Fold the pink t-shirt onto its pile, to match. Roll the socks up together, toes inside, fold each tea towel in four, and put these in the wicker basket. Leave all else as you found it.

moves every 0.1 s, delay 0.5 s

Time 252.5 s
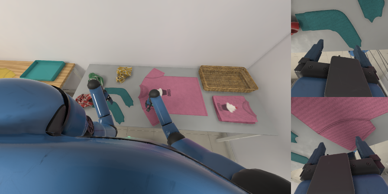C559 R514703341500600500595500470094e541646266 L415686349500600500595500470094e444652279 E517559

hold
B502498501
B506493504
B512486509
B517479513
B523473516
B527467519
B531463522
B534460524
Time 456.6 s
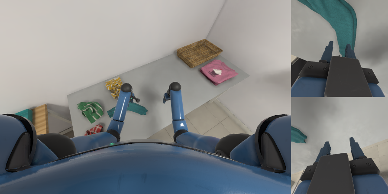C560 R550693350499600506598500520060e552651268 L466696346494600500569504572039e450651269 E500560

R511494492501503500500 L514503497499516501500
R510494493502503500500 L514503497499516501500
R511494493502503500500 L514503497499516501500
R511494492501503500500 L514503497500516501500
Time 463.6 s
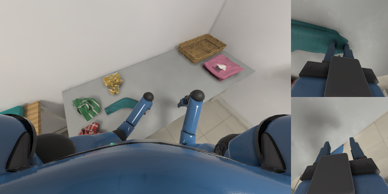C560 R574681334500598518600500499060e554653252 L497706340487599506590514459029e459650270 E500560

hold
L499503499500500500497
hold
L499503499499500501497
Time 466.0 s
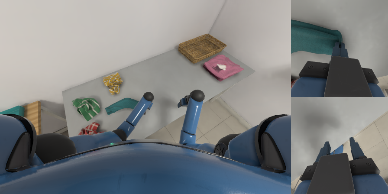C560 R574681334501598518600500499060e554653252 L497706340487599506590514459005e459649270 E500560

L499496500498500496500
L498493500497500493500
L497491501496500490500
L496491501494500487500
L495492502493500485500
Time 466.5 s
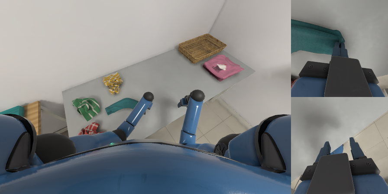C560 R574681334500598518600500499060e554653252 L497706339488599505590513459005e459650270 E500560

L494493503493500484500
L493495503493500484500
L493496503493500484500
L493497503493500485500
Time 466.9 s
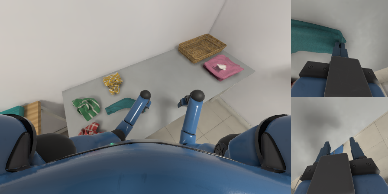C560 R574681333500598518600500499060e554653252 L496703340500600500591500458004e456650270 E500560

L493498503493500485500
L493499503493500484500
L492502504493500484500
L492504504493500485500
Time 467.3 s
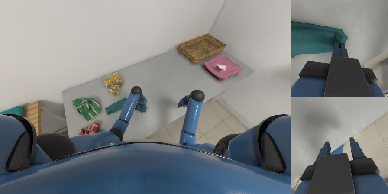C560 R574681333500598518600500499060e554653252 L493700341524596489588474460004e452650272 E500560

L493505503494500487500
L494505502495500489500
L496504502497500492500
L497502501498500494500
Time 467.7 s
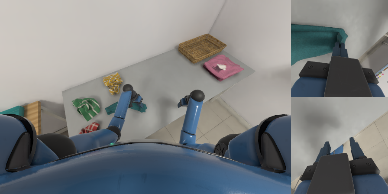C560 R574681333500598518600500499060e554653252 L489700343549584478577446465004e449649277 E500560

L498501500
hold
hold
hold
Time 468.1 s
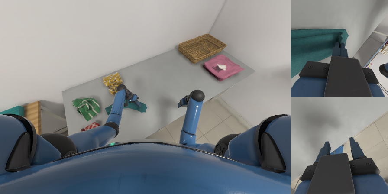C560 R574681333500598518600500499060e554653252 L487702343561574472567432469004e446647281 E500560

L495501503499500500500
L491503505
L493502503
hold
hold
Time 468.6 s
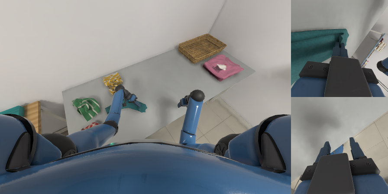C560 R574681333500598518600500499060e554653252 L486703344564571471564430470004e446647282 E500560

hold
hold
L499499501500500500518
L498498502
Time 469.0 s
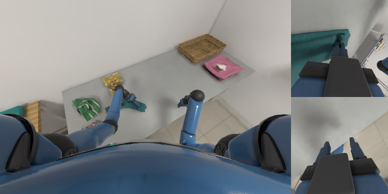C560 R574681333501598518600500499060e554653252 L484703345564571470564429471004e445646284 E500560

L496496503
L495495503
L493495503
L492495503
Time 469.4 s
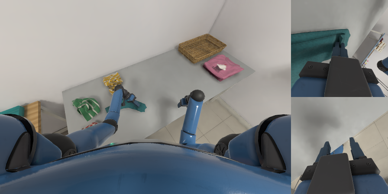C560 R574681334500598518600500499060e554653252 L484703345564571470564429470004e445646284 E500560

L492495503
L492494503
L495496502
hold
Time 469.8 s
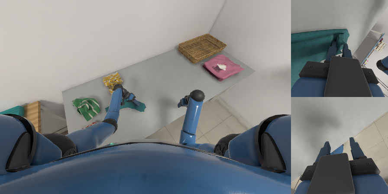C560 R574681333500598518600500499060e554653252 L481701347564571470564429471022e444645285 E500560

hold
hold
hold
L500497500501500502514
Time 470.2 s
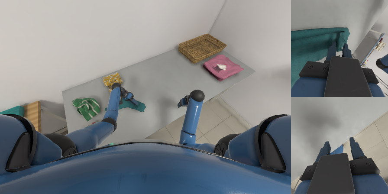C560 R574681333500598518600500499060e554653252 L478699348564571470564429471022e443645286 E500560

L500494500502500504500
L500492500503500507500
L501490499504499509500
L502489498505499512500
L504488498506500514500
L504492498507501514500
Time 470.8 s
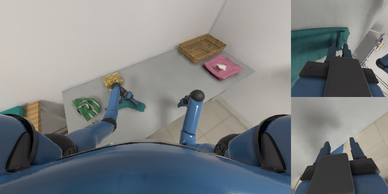C560 R574681333501598518600500499060e554653252 L478698348562573471566432469032e444645285 E500560

L505496498507500514500
L506499497506500514500
L508500496506500514500
L510501495507500515500
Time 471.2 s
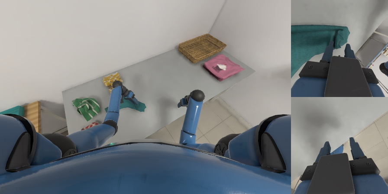C560 R574681333501598518600500499060e554653252 L479694347551583477576444466036e446647280 E500560

L512502494507500515500
L514502494506500514500
L515503493506500514500
L515503493506500513500
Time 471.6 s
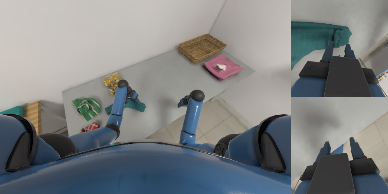C560 R574681333501598518600500499060e554653252 L481693346531594486586466461036e450649276 E500560

L513503494505500510500
L510502496503500507500
L507502497502500505500
hold
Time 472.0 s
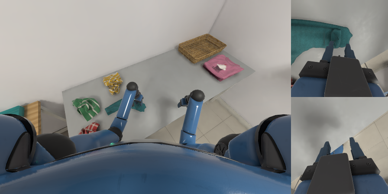C560 R574681333501598518600500499060e554653252 L488694343507600497591493459036e454650272 E500560

L501500499
hold
hold
L499502500500500501508
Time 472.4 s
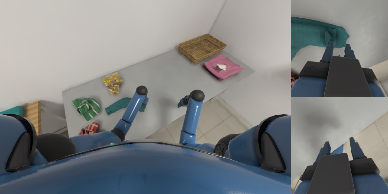C560 R574681333500598518600500499060e554653252 L492695342495600503591506459036e457650271 E500560

L499504500
L498507501500501501500
L496510501501501501500
L495512502501500502500
L495514502501500502500
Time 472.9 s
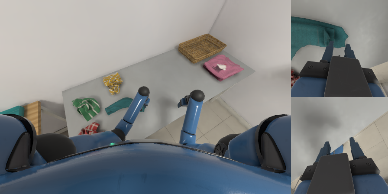C560 R574681333500598518600500499060e554653252 L493695341493600503591507459036e457650271 E500560

L496513502501500502500
L497511501
L498507501501500501500
L498505500
